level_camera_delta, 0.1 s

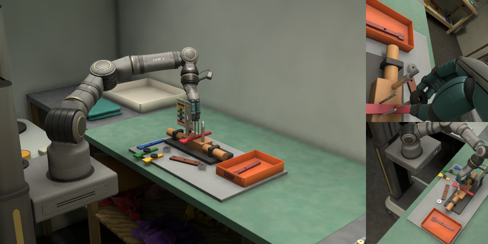R 36 566 1602, 0 100 0, 5 0 -100, 18, tips 13 24 105, 21 55 106, 5 54 105. Base. Camera 711, 0 34 94, 100 1 0

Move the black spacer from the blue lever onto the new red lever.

R500504500500500500485t502515495i498491497m500496498 B500500500
